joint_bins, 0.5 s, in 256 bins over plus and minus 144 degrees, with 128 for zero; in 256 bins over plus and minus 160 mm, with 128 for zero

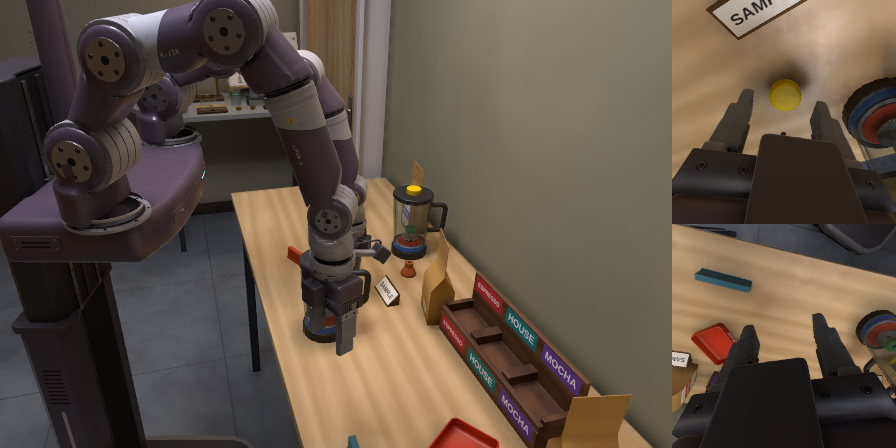R joints 11 29 35 96 0 20 131, 414 -259 200, -1 0 -100, -62 79 1, 60. L joints -8 58 34 70 0 17 -13, 464 133 59, 0 0 -100, -36 -93 0, 64. Torso joints 865. Base. Camera 404 -928 746, 2 89 -46, 100 -2 1

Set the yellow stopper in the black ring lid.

128 128 128 128 128 128 128 162 128 131 128 126 128 127 128 174 128 128 128 128
